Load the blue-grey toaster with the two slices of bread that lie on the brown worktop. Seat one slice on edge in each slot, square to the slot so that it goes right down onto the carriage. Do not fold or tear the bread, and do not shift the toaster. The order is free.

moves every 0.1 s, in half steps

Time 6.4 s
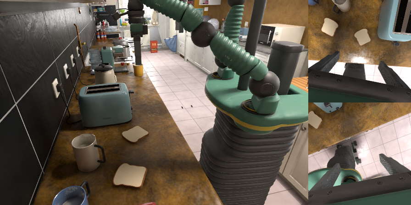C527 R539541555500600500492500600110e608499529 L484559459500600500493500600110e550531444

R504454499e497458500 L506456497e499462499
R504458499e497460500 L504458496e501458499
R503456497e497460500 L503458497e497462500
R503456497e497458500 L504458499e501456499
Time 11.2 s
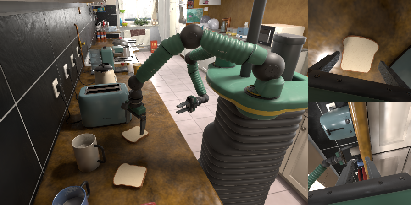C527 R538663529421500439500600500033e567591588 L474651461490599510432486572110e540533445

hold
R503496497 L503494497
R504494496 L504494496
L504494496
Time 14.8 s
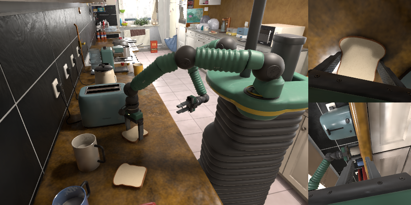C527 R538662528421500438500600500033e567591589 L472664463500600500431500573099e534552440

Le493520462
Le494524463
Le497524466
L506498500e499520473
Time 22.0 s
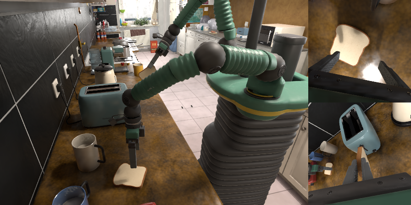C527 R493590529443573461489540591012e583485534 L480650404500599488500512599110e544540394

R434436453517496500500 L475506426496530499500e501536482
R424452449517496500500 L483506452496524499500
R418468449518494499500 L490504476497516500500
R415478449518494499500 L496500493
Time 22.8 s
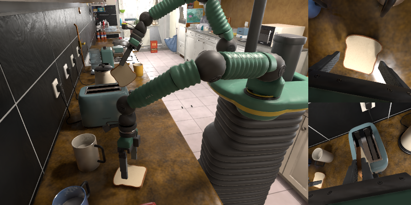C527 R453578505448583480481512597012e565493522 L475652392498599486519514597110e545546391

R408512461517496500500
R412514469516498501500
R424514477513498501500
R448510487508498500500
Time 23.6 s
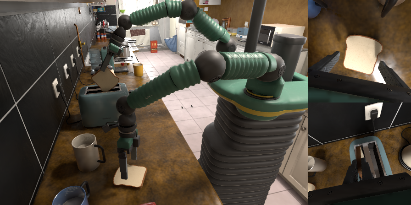C527 R431582498449585489478499598012e544512512 L475652392498599487519514597110e545546391

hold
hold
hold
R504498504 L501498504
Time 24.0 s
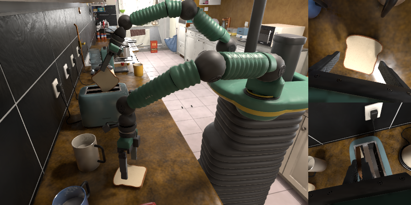C527 R431582498448585489478500598012e544512512 L475652392498599487519514597110e545546391

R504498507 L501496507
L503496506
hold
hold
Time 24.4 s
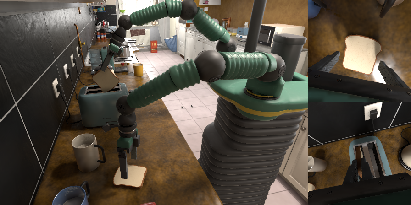C527 R431582498448585489478500598012e544511512 L475652393498599487519514597110e544546391

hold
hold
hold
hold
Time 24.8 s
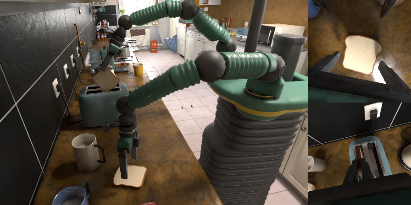C527 R431582498448585489478500598012e544511512 L475652393498599487519514597110e544546391

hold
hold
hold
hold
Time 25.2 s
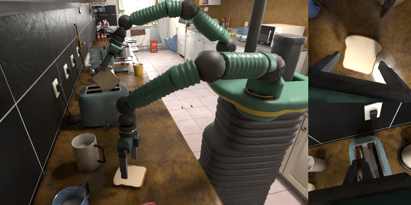C527 R431582498448585489478500598012e544511512 L475652393498599487519514597110e544546391

R499500501 L503512503
R494506500 L503526503
R486516497 L500532503499502501500
R477524494 L499530501
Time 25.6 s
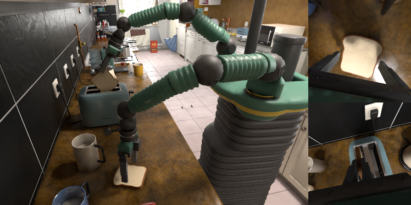C527 R429585498449585489478500598012e542514512 L475658393498599486519514597110e543549392

R477534494 L499524499
R482542496 L500514494
R487548499 L503506494501500501500
R494548500 L504500496
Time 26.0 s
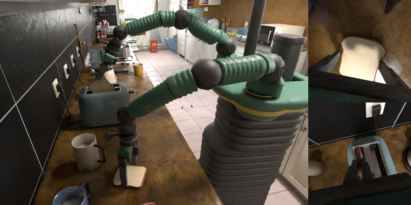C527 R424594496449585489478500598012e537522511 L474662391497599487519514597110e543552392

R501544501 L504498499503500500500
R506538503
R516526504
R528518506
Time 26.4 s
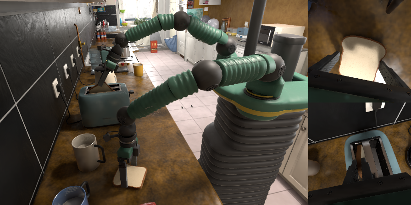C527 R426603497449585489478500598012e536524511 L474662391498599488519512597110e543553391

R540510509
R542508511
R541506510e517476497
R535506510e514482494
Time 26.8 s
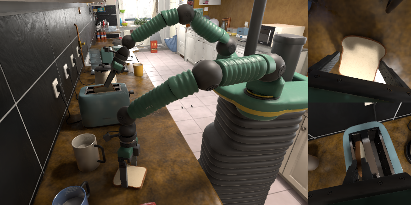C527 R434606498448585488478500598012e541516511 L475662391498599488519512597110e543553391

R525504509e508488500
R517502506
hold
hold
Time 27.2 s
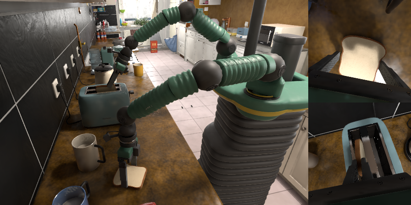C527 R437607499448585489478500598012e543514511 L474662391498599488519512597110e543553391

hold
hold
R504498501500500500510 L501502501510500499500
L501506501520500497500
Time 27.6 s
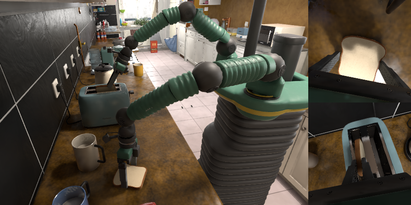C527 R437607499448585489478500598014e543514511 L474662391498600491520510598110e543554391

L503506500517498497500
R501494501 L503502500510500499489
R506488503
R510480507 L503498506
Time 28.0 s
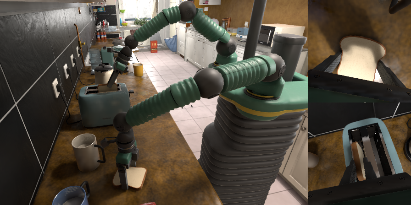C527 R437605499448585489478499598022e543513511 L474664391500600500520501598099e544558389

R518466507497502500500 L507496516500496500500
R528454511494502500511 L513496530500490500500
R541452521490502501500 L521496550500484500500
R552460536484504501500 L528496571500478500500e496476510
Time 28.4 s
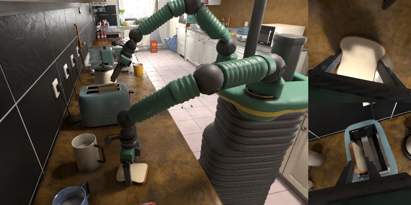C527 R444597501447584485480505598033e549506515 L477664398500600500511500599099e544555389

R562478554475506500500 L534496588500474500500e496470516
R566496567469508500500 L535496595500470500500e490472524
R568516574467508501500 L536496596500470500500
R568530574465508501500 L536496596500470500500
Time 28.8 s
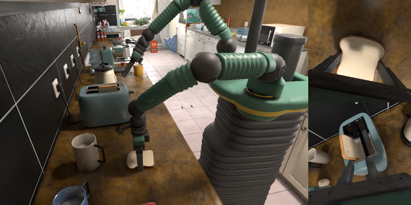C527 R456597513445579473485523596033e558497534 L484664415500600499491501600099e542547394

R568542571465510501500 L535498595500470500500
R568550565465510501500 L535498595501468499500
R568556557466508503500e529562651 L536498593503468500500e486484548
R568560548466508503500e538582649 L536496593501470501500e487486549
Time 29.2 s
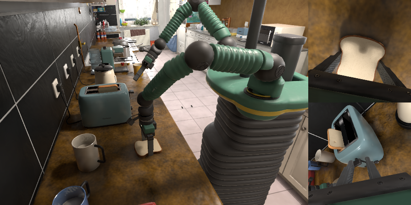C527 R470608526442570458491546588033e565504566 L491664436500600499468500595099e539541405

R571564540466508503500e548600642 L538498592500470500500e486488557
R572564536466508503500e556608622 L538498592500470500500e487490561
R573564531466508503500 L538498592501470499500
R576566526467508501500 L536498591503470500500
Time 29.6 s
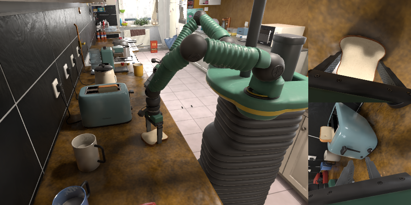C527 R487624536436554445496569572033e578527593 L500664459500600499445501584099e537538418

R581564519467508501500 L535498589501470501500
R581562516467510501500 L535498589500470500500
R583560513467510501500 L536498588500468500500
R586558510467508501500 L536498591501470501500e503506565
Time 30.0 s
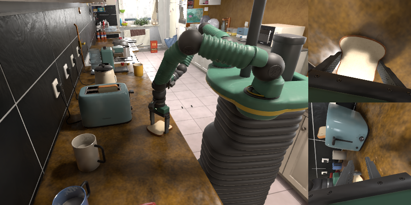C527 R505638539431538438499585553033e590546603 L508664479500600499427501569099e537536435

R588556506469508500500 L536498591503470500500e504510564
R586556499469508500500 L535498589501470499500e508510568
R586556488467508501500 L535498589500470500500e512510572
R586554479467508501500 L536498588501470501500e515512569
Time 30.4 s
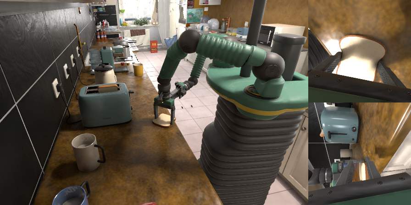C527 R523651538427521436500595531033e600564605 L515664499500600499414501551099e539538449

R579552469467508501500 L535498584501472501500e518512564
R569550462467508501500 L531498574501476501500e517516557
R554542461470508501500 L522498554500482500500
R537532463473508501500 L515498533501488499500
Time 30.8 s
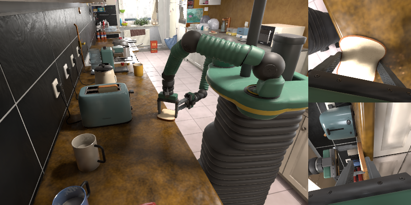C527 R536660532423506437500600510033e607584601 L521664512500600499407500537099e543541461

R521520473482506501500 L507496513e500510506
R510508482489502500500 Le497506497
L500498497501500501500
hold
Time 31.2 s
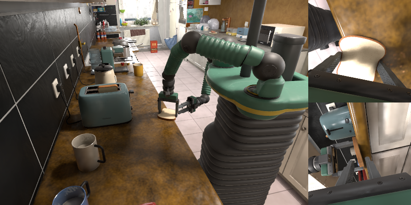C527 R538663528421500439500600499033e609593598 L521664514500600500406500534099e543542462

hold
hold
hold
hold
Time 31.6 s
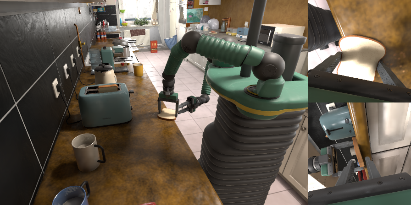C527 R538663528421500439500600500033e608592598 L521664514500600499406500534099e543542462

R501498496 L501496496
R501496493 L501496493
hold
hold
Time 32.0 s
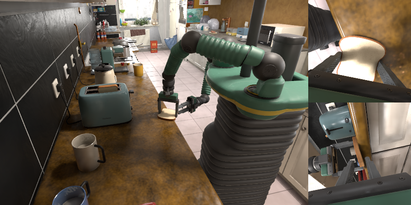C527 R538663528421500439500600500033e608592598 L521664514500600500406500534099e543541461

R496498496 L503498497
R486498491
R476496484
R470496479500500500497
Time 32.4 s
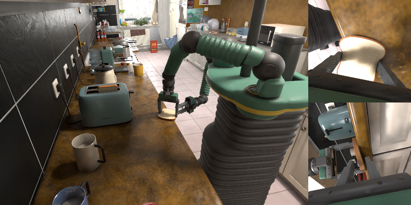C527 R534663526421500439500600500033e607593598 L521664514500600500406500534099e543541461

R469496477
R473496479501502499497
R482496484
R492498489500500500497
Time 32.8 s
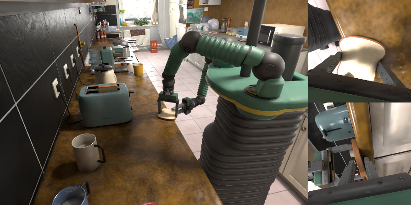C527 R529663522421500439500600500024e605596597 L521664514500600500406500534099e543541462

hold
R501496496500500500497
hold
R503496500501500501497
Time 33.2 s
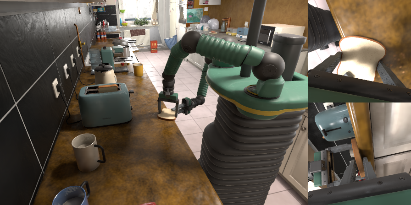C527 R528663521421500439500600500021e605596597 L521664514500600500406500534099e543541462

hold
R501498499500500500497
hold
R503496497500500500497
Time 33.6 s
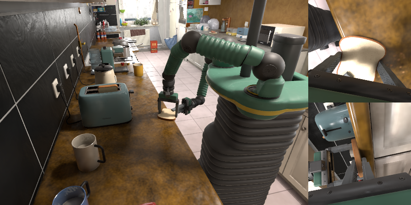C527 R528663522421500439500600500013e605596597 L521664514500600500406500534099e543541462

R503496497 L501496499500500500511
hold
L503492497
L503478497
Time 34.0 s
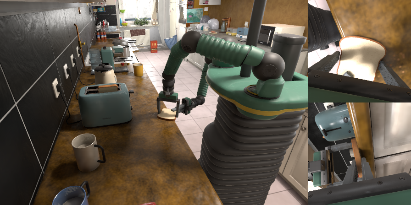C527 R528663522421500439500600500013e605596597 L521663514500600499406500534110e543541461

R501496499503500500500 L503464497
R499490501508498500500 L501446493
R496482504513496499500 L499430484
R493476507521494499500 L499418470e506446460
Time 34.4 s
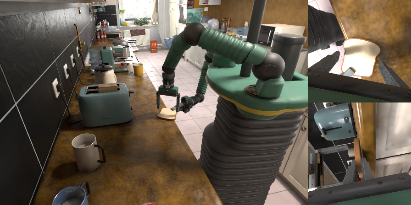C527 R527661523422505438501600507013e605592598 L521651512500600500406500534110e544532458

R489470506527492499500e490440524 L499416456e507442451
R483468506533490499500e487430524 L499424439e513442445
R477466508535490499500 L500436424e516444439
R475466508537490497500 L502450411e517450435
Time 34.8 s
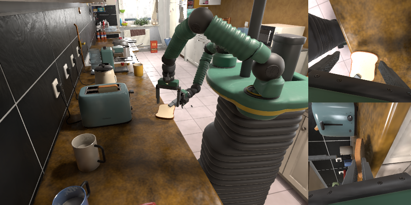C527 R523655525427522436501595532013e603578603 L520636498499600500406499534110e547519446

R473464510538490499500 L505460402e519454434
R469460511537490500500 L506470395e521460434
R467456513535490499500 L506476393e524464434
R466446514537490497500 L507478391e529468435
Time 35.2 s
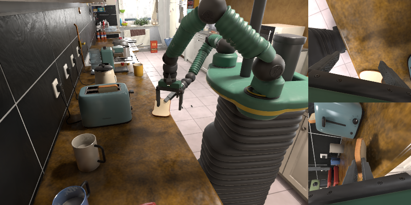C527 R515646528432541439499582557013e604565605 L520630476499600500406499534110e552509430

R466436514537490497500 L506478393e531470438
R467426515535490499500 L507478394e534474441
R469416520534490500500 L509478401e534476446
R466408523531492500500 L509482415e530482456
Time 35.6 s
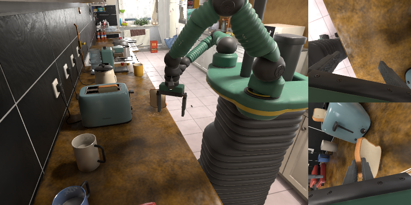C527 R508630532438558447495565576013e611559605 L521626454499600500406499534110e560502417

R463404520527492499500 L504486431e524488465
R463400514524494499500 L502490451
R460398511523494500500 L502492467
R462400507520494500500
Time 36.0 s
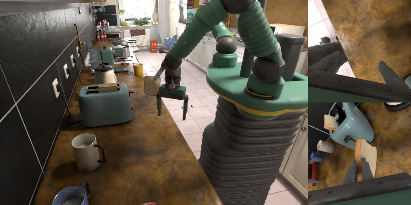C527 R501611535441567455493551586013e604536601 L521624445500600500406500534110e565500411

R460402503517494500500 L504496496
R452406497516496501500
R442410490516496501500e448456476
R434420479517496500500e432454469
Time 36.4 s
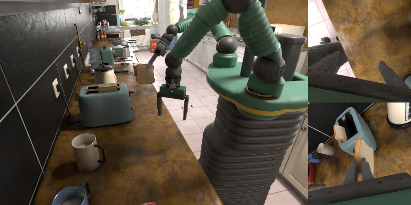C527 R488589535444573462489538592013e596526597 L521624445500600499406500534110e565500411

R427432471517496500500e420460462
R420444464517496500500e411466456
R415454460518494501500e404474449
R411468459518494501500e401482440
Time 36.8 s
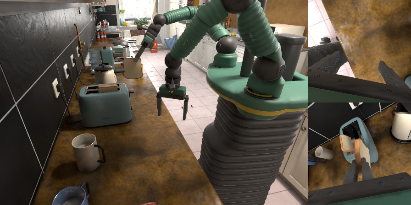C527 R470579527446579470485526595013e577519588 L521624445500600499406500534110e565500411

R407482457518496501500
R405490459518496501500
R404498460520496500500
R403504464521496501500
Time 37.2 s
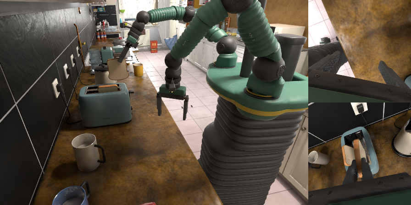C527 R451577520448582477482515597013e555520573 L521624445500600499406500534110e565500411

R404508469520496503500
R415512474517498503500
R431512481516498501500
R452508491511498503500
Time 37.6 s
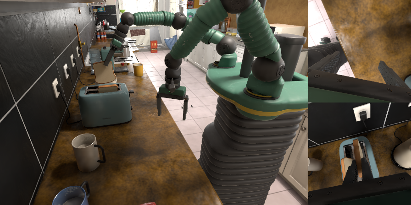C527 R431580513449585486478503598013e539527556 L521624444500600500406500534110e565500411

R472504497507500501500
R489502500
hold
hold
